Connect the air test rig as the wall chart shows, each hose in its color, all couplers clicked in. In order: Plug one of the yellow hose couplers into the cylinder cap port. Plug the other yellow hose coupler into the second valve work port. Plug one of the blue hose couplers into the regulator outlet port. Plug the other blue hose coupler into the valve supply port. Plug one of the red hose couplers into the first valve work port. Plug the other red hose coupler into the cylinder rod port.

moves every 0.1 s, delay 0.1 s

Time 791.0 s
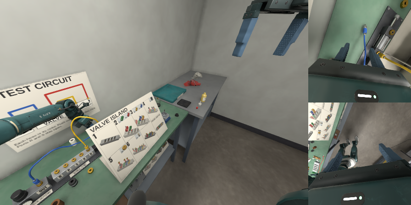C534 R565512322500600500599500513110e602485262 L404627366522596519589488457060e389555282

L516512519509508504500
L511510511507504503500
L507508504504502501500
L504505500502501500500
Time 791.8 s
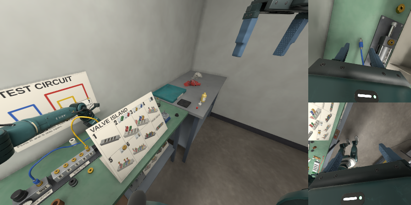C534 R565512322500600500599500513110e602485262 L410633374519594528584499446060e396559287

hold
L501502501501500499469
L501505501501499498500
L502509502502499496500
L504512503503498494500
L504516502503498493500
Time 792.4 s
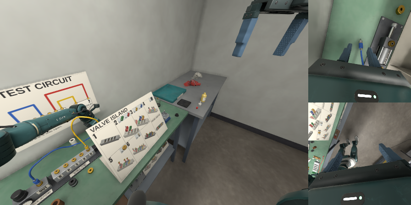C534 R565512322500600500599500513110e602485262 L411636375523592531585497447037e396562286

L504518502502499494500
L503517502502499495500
L502514502
L501510501
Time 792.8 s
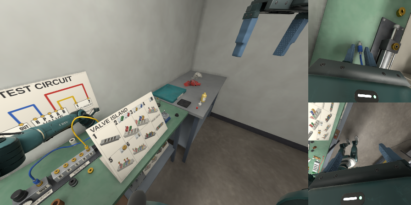C534 R565512322500600500599500513110e602485262 L413642376530589534585492448029e399567286

L501506500
hold
L500503499500500499472
hold
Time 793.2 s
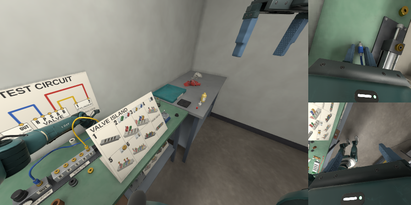C534 R565512322500600500599500513110e602485262 L413645376530589535585491448029e400569287

L500503499499500500500
hold
hold
hold
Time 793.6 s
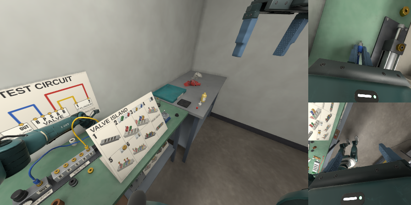C534 R565512322500600500599500513110e602485262 L412645376530589536585492449014e400569287

hold
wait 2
L501497499
L499492500500499500500
L496483501500498499500
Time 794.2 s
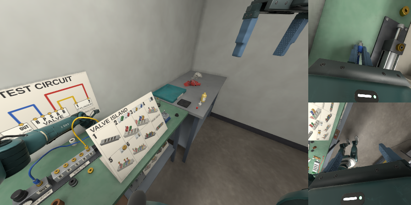C534 R565512322500600500599500513110e602485262 L413644376530589535585491449014e400569287

L495477498498496498500
L493473493496491497500
L492473487493486496500
L490476480489480493500
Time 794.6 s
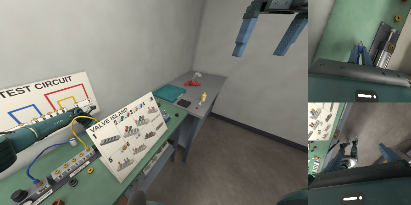C534 R565512322500600500599500513110e602485262 L410635375529589535589488456014e394563284

L488481473486474492500
L487485467483469491500
L487488464481465490500
L486491462481464490500e481483478
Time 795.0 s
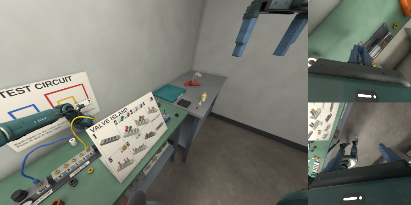C534 R565512322500600500599500513110e602485262 L405626361527592527595470504014e381554274

L486491461480465490500
L487491461479466489500
L487492461479469488500
L487493460479473487500
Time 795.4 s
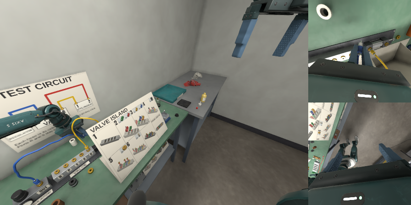C534 R565512322500600500599500513110e602485262 L399622346530594516576466555014e376550266

L488494460478475486500
L489495460477478485500
L489496461478480484500
L491499465480483484500
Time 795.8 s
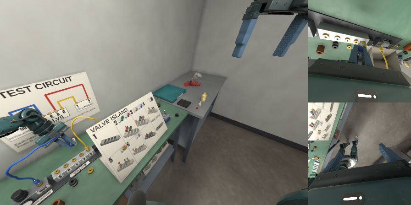C534 R565512322500600500599500513110e602485262 L394619328547588500542478588014e371549257

L494502471483486485500
L497505480487490488500
L500506487491494490500
L502506493495497494500
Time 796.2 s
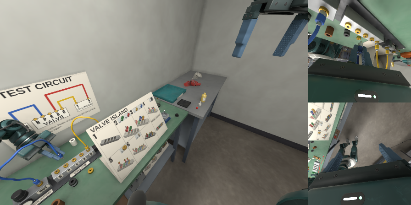C534 R565512322500600500599500513110e602485262 L391620315566575491518496598014e369552252

L501505497497499497500
hold
hold
L501500500
